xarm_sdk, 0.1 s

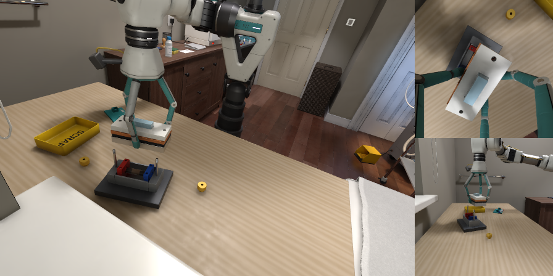R 678 -86 918, 0 0 -100, -98 -21 0, 62, tips 0 -46 199, 27 18 198, -28 18 199. Base. Camera 1042 172 1214, -80 -22 -55, -35 93 14
arm.set_servo_cartesian([677.5, -86.2, 918.2, -179.9, 0.0, -77.9])
arm.set_gripper_position(302)
arm.move_thumb(0.0, -46.3, 198.9)
arm.move_index(26.9, 18.4, 198.4)
arm.move_middle(-28.2, 18.3, 198.7)
base.move(0.0, 0.0, 0.0)

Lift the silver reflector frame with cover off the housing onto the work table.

arm.set_servo_cartesian([628.4, -84.2, 917.4, -179.9, 0.1, -77.9])
arm.set_gripper_position(227)
arm.move_thumb(0.0, -16.9, 193.4)
arm.move_index(26.0, -1.6, 195.4)
arm.move_middle(-27.9, -1.5, 196.0)
base.move(0.0, -0.1, 0.0)
